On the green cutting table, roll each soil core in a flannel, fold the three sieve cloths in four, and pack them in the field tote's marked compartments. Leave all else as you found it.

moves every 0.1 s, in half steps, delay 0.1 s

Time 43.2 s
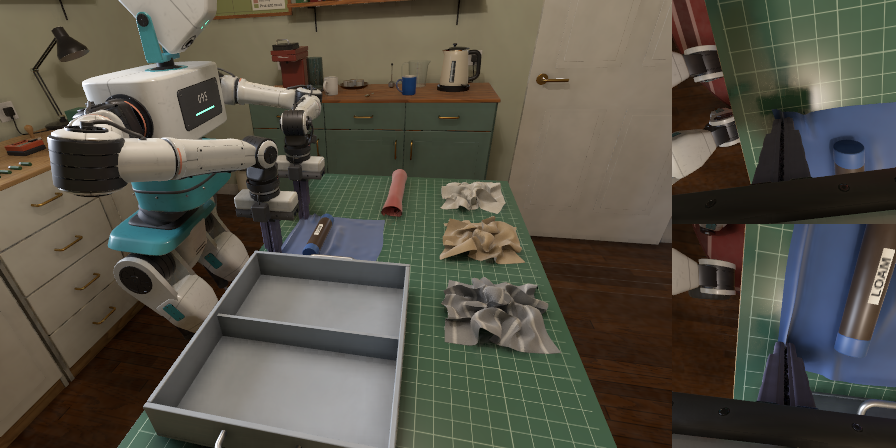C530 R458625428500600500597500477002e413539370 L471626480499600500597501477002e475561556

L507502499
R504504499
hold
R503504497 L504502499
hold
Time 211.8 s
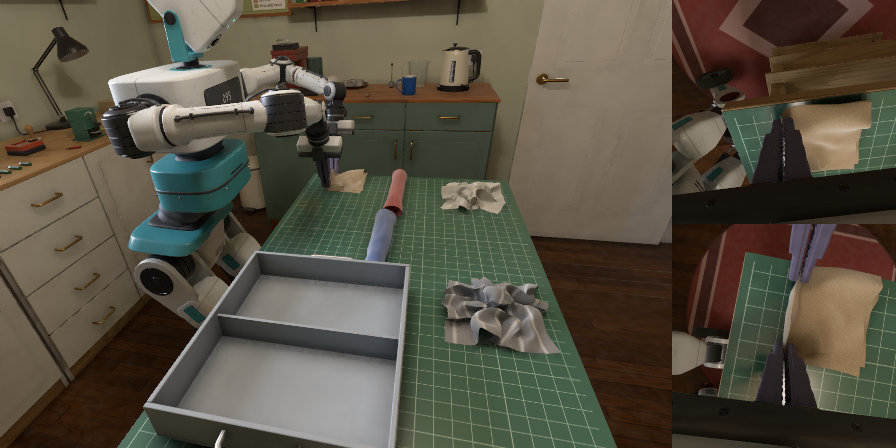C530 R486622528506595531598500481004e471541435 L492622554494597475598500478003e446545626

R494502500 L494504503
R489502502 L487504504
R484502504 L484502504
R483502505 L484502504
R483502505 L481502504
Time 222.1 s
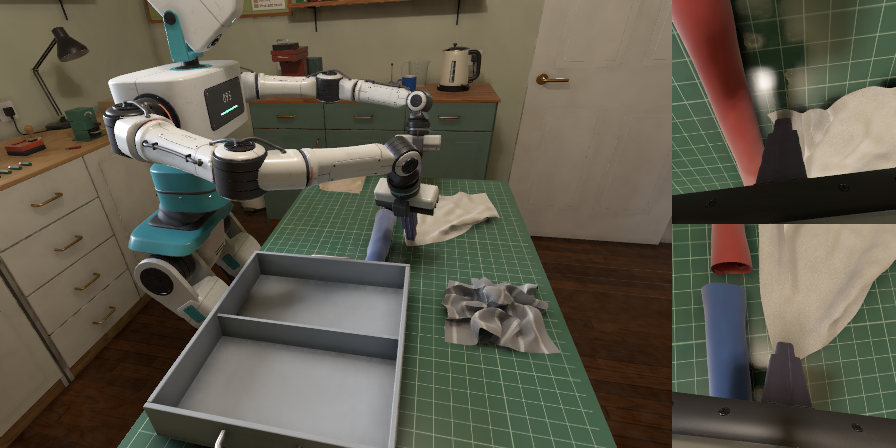C530 R540622444519591536589500454000e458553392 L553622501494595470598500480000e492551559

hold
R500500500500498500540 L500500500500500500530
R504496502496486501540 L501492499503500500500
R507494502494474503540 L502486496
R510494505493468501540 L504484496504500499500
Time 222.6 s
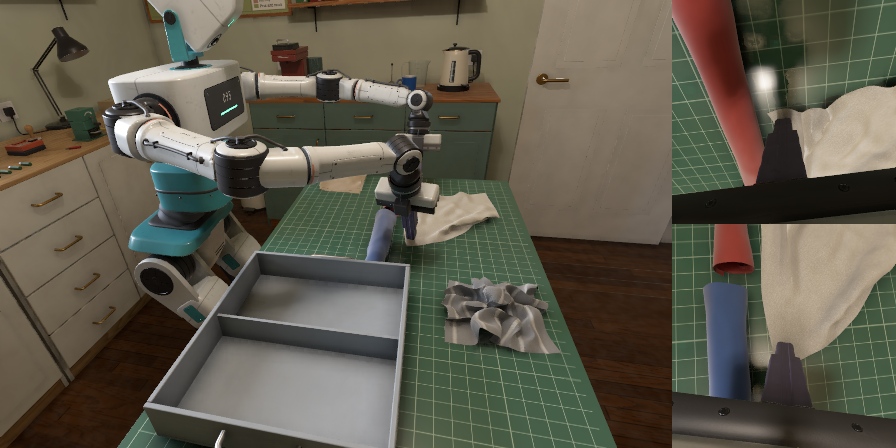C530 R540622444518591536590500455000e459553394 L553622502494595470598500480000e492551558

R508496503491468503538 L507488499504500499500
R508498503491468503500 L509492497
R511502503490468501500 L510498496
R511504503490468501500 L513500496
R510504502490470501500 L511504498
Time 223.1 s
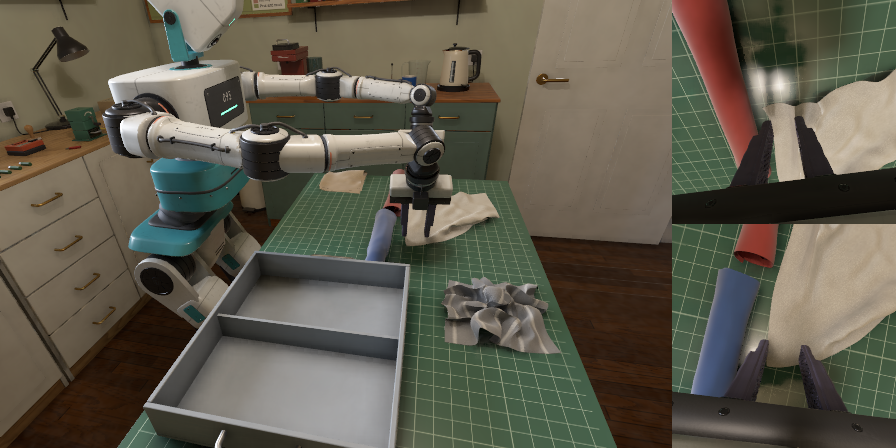C530 R543621445504595532599500487042e467552409 L555618500494596473598500480030e492549553

R507506502493480498500 L509510497
R506508500496490498500 L504516499
R503512497 L501518499
R501512501 L501520501
R501510499 L500518500
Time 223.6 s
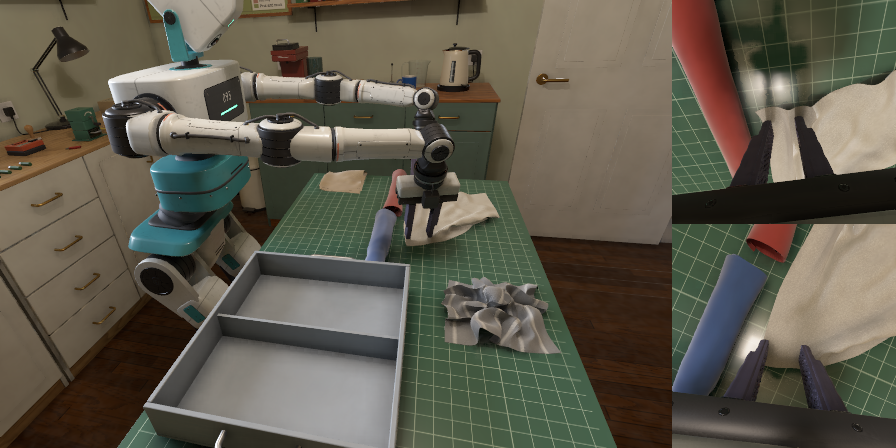C530 R544623445499596528600500504042e470552424 L557621500494596473598500479030e492551548

R501508499 L501512499
R500508500 L501510499
R500508500 L500508500
R499506499
L500504500
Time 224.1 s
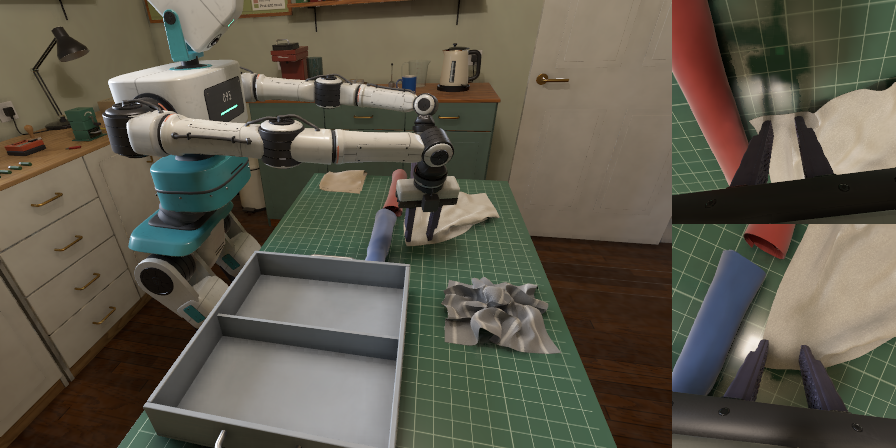C530 R545625445499596528600500504042e471553425 L557625500494596473598500479030e492553547

hold
hold
R497506500499500501497 L497504500501500501497
R494506500 L494504500
R493506498 L493502501
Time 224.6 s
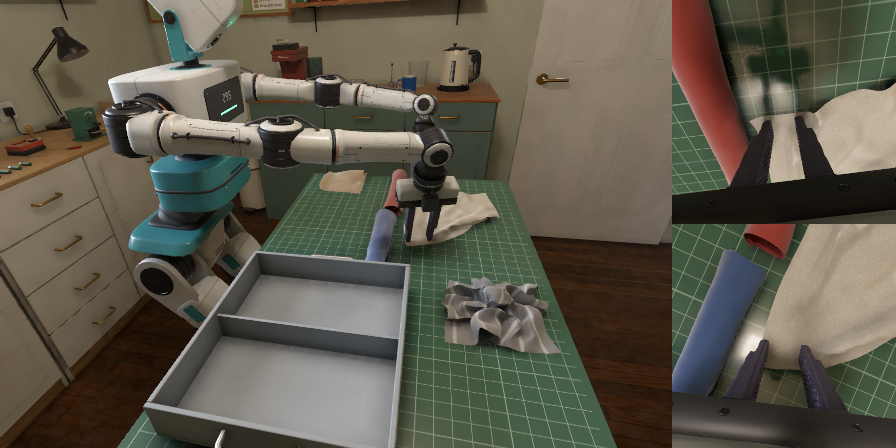C530 R544625445499596527600500504041e470553424 L557625500494596473598500480030e492553546

R493506498501500501497 L494502503500500500508
L497504503500500500497
R494506500500500500497 L496502501
hold
R494506500501500501497 L496502501500500500508
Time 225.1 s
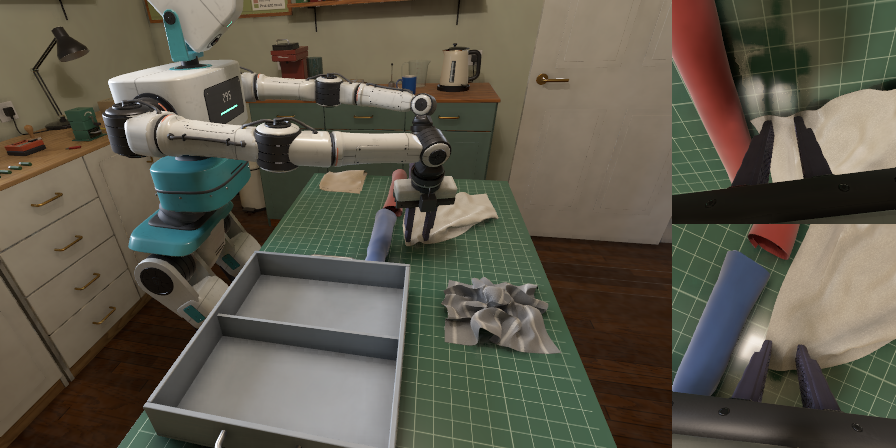C530 R543625445500596527600499504033e469553419 L555625500495596473598500480024e492553550

R493506498 L496502501500500500497
R494506500499500501497
R494506500499500501500 L497502500
R494506500501500501497 L496502501
hold
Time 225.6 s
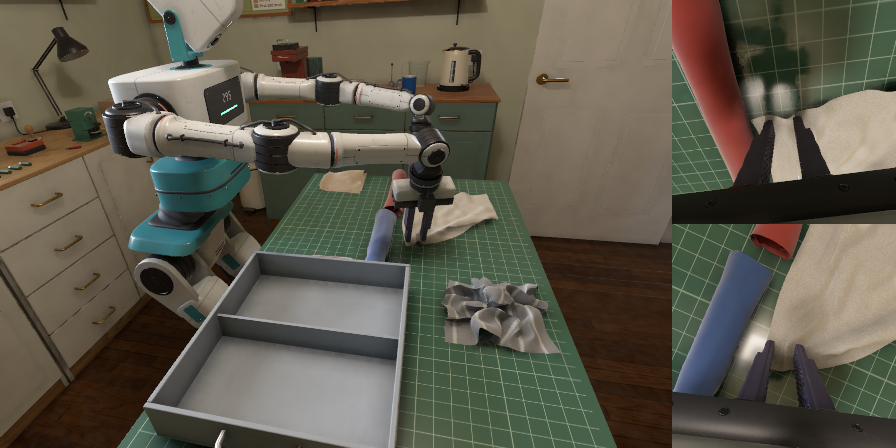C530 R543625445499596527600500504027e469553417 L555625500495596473598500480026e492553553

R494506500500500500497 L499502501499500501497
R493506498
R494506500500500503497 L499502499500500500497
R494506500
R494506500500500500497 L500502500500500500497
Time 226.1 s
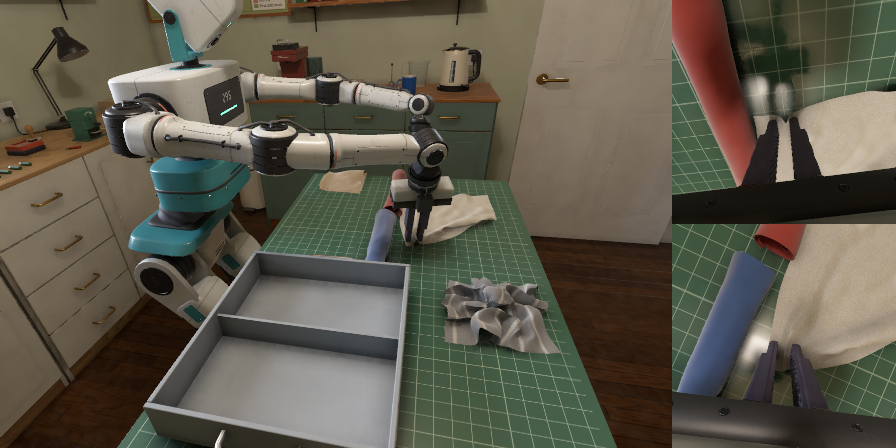C530 R542625445499596528600500504018e468553415 L554625500495596473598500479015e492553554

R494506500
R494506500501500501497 L500504500501500501497
R494506500
R494506500500500503497 L500502500500500500497
R494506500
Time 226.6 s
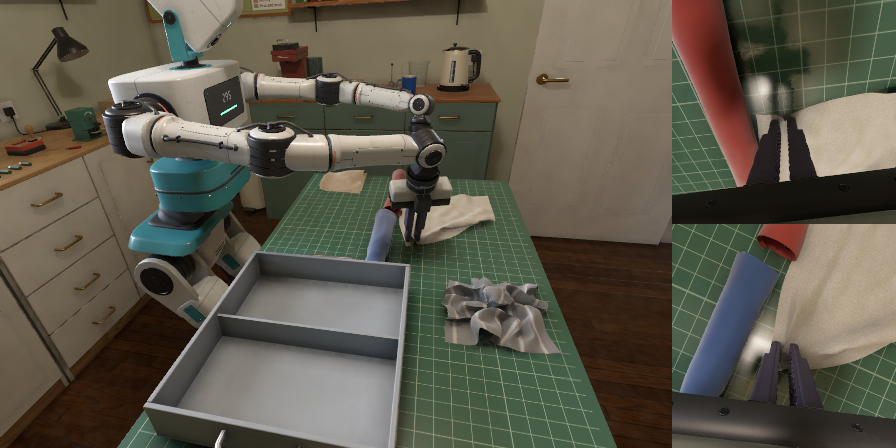C530 R541625445499596528600500504008e468553413 L554625500494596473598500479004e492553554

R496506498500500500497 L501502501500500500497
R494506500
hold
R496506498
hold
L500504500500500500508
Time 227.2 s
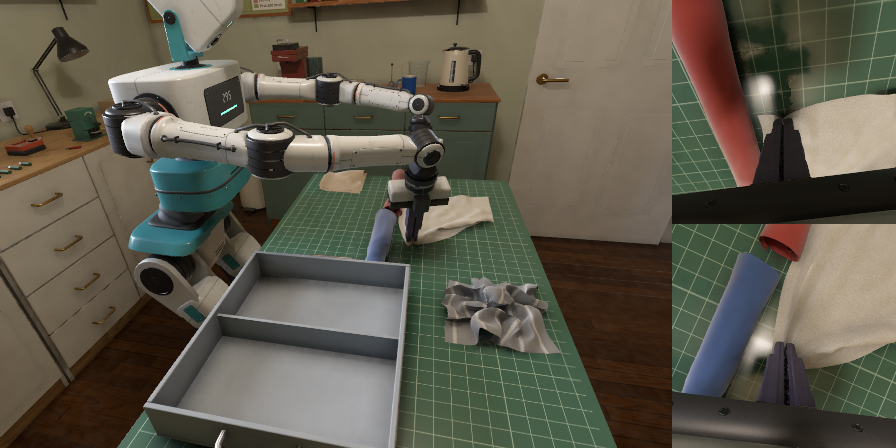C530 R540625445500596528600499504002e467553411 L554625500494596473598500479002e492553554

hold
hold
hold
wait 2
R496506498499500501497 L501504501500500500505
hold
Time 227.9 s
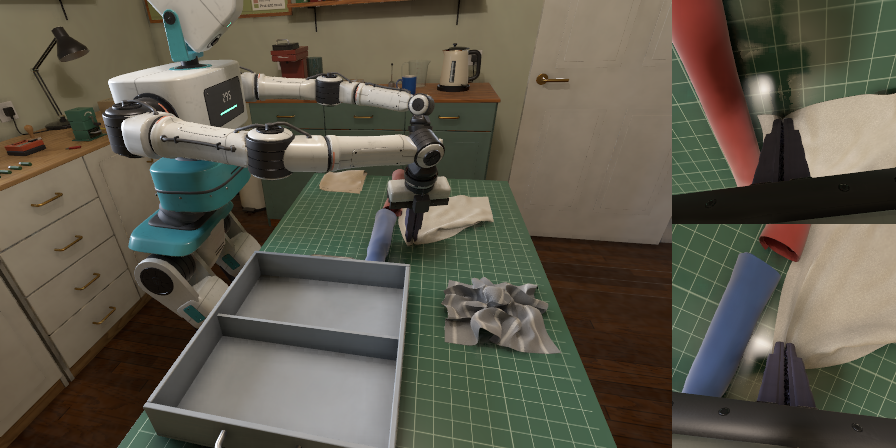C530 R540625445500596528600499504002e467553411 L554625500494596473598500479002e492553554

hold
R499506499500500503505
hold
hold
hold
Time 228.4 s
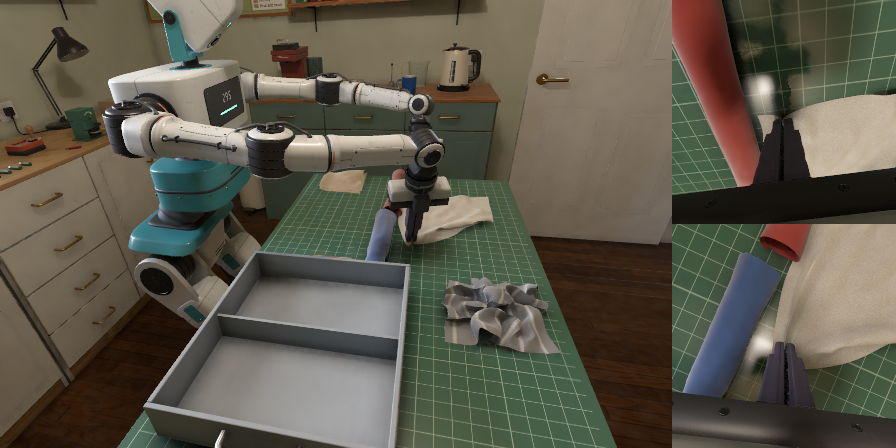C530 R540625445499596528600500504002e467553412 L554625500494596472598500479002e492553554

hold
hold
R498498504500504500500 L501496507
R498488513500508500500 L500486514
R498474521500510500500 L498472524
R499464525500514500500 L498464530500502500500
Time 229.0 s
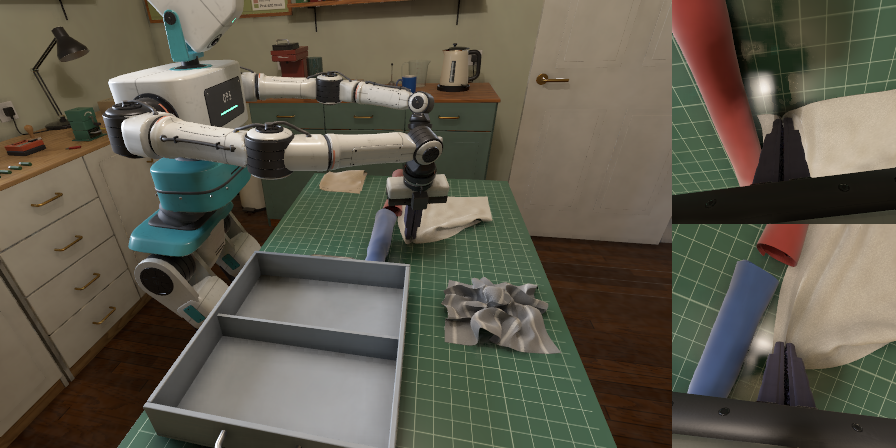C530 R540623447500596528600500500002e467552410 L554623503494596473598500479002e492552556

R501460527500516500500 L496460531e502472528
R501460527501514501500 L496460531501502501500
R498456530501510501500 L495456532
R496452531 L493452534
R493446531 L493446534
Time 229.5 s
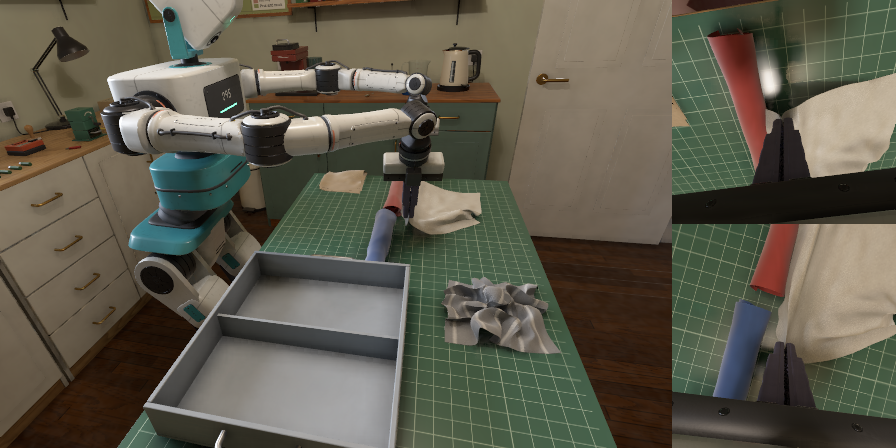C530 R539611455503596528599500489002e467546409 L553611511494596473598500478002e492546565

R492442529 L493442531
R492440527 L493440528
R491438525 L491440525
R491434520 L489434521e491466517
R491430514 L490430515e491462508
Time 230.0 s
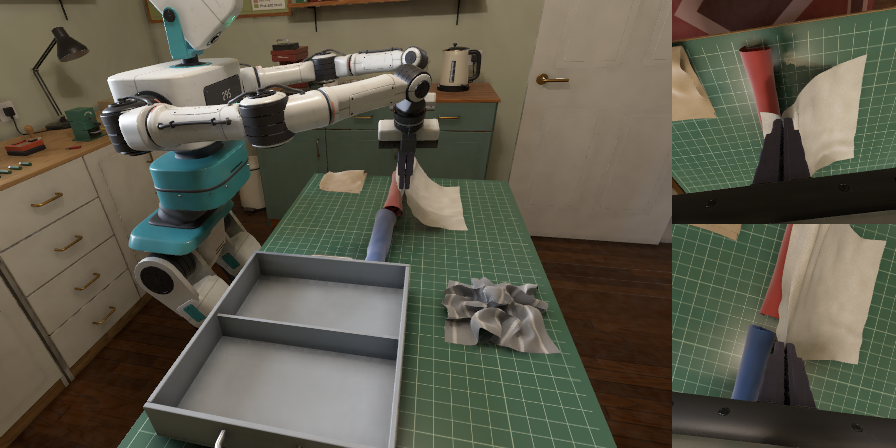C530 R537595463503596528599500489002e467538412 L550595519494596473598500478002e490539574

R489426505 L491424508e493464498
R489422500 L490422501e493460493
R486422494 L486422497
R483424491 L485424492
R481426485 L481426485
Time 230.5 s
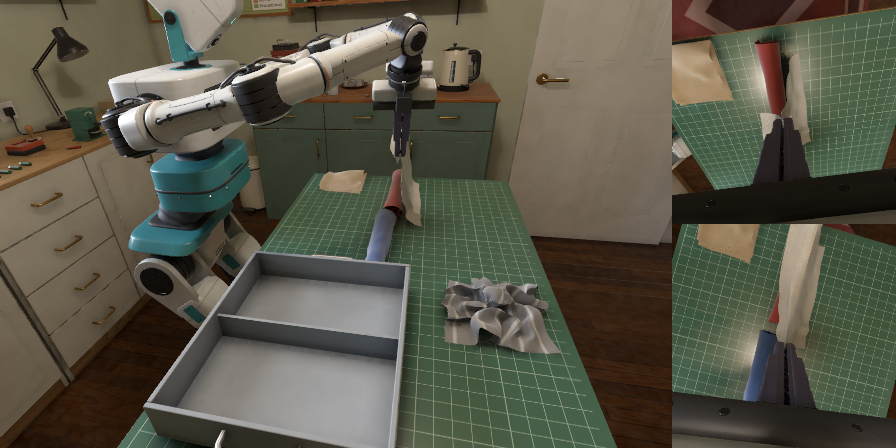C530 R534573464503596528599500489002e466528414 L547573520494596473598500478002e488528574

R477428478 L475428479
R467434474 L468434475
R457442472 L458442473
R441458473499502501500 L440458474500502500500e487478524
R424474475e458484429 L426474477e482482539
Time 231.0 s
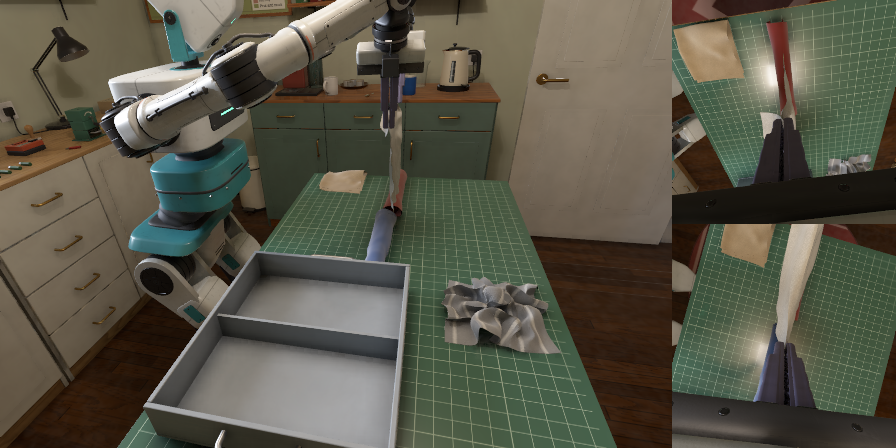C530 R525555457504596528599500488002e461520408 L538555513494596473598500478002e486520571

R416486478 L417488479
R413494478 L416494480
R413498480 L414498482
R414502482 L414502482
R416506483 L417506485501502501500e485494528
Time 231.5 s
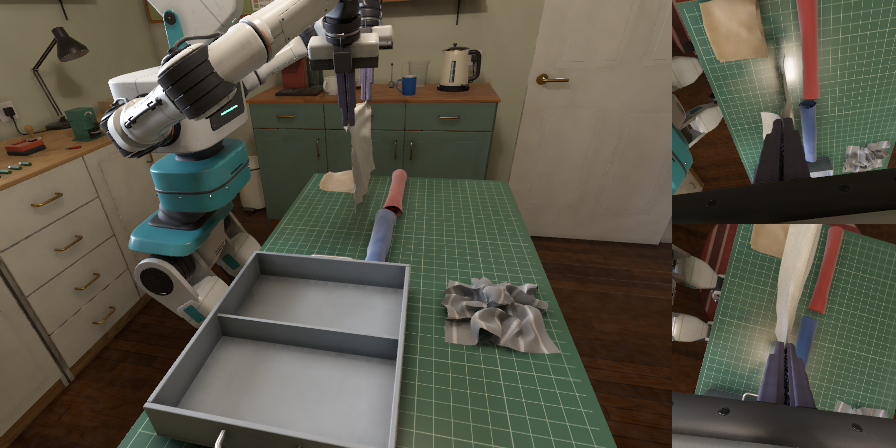C530 R501552451504596528599499488002e449518389 L515552507495596473597499478002e481517582

R420512485 L420512488e485494525
R421516486 L421516489e488498522
R423518488 L423518488
R423518488 L424518489
R423520488 L421520489
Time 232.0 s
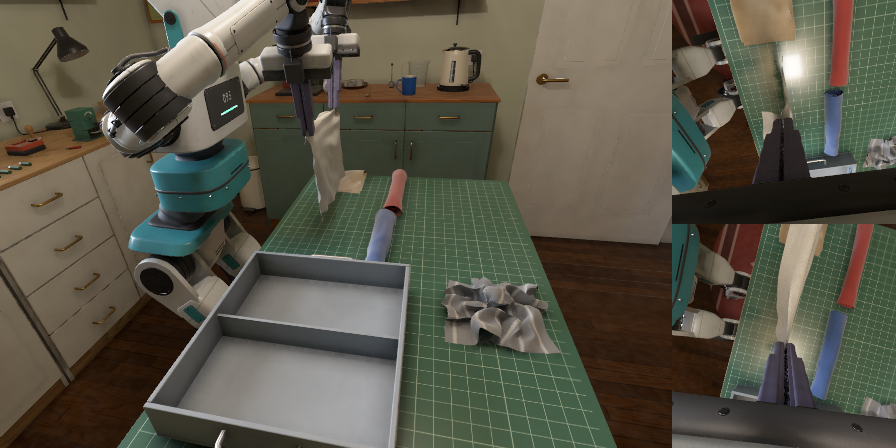C530 R480556447504596528599499487002e436522376 L493556503494596473597499477002e478516589

R423520488e447508467 L421520489
R425518488e447508470 L425520491
R438514490e460512478 L438516492
R456512494 L456512494
R477506496 L477508496
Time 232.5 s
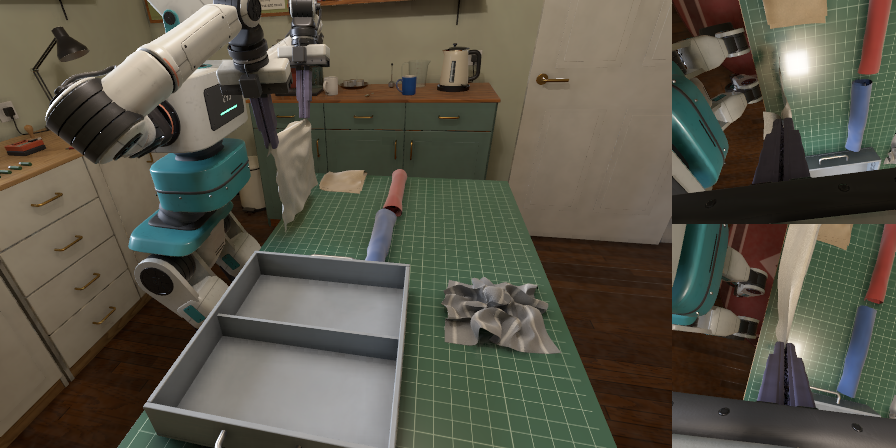C530 R462560444504596528599499487002e423525367 L476560500494596473597499477002e476516591

R493502498
hold
hold
hold
hold
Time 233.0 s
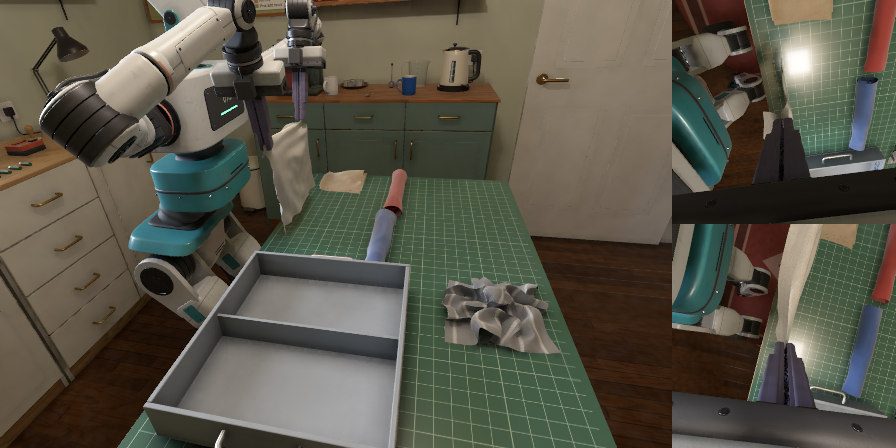C530 R459561444503596528599500488002e421526366 L473561500494596473597500477002e476515591

hold
hold
hold
hold
hold
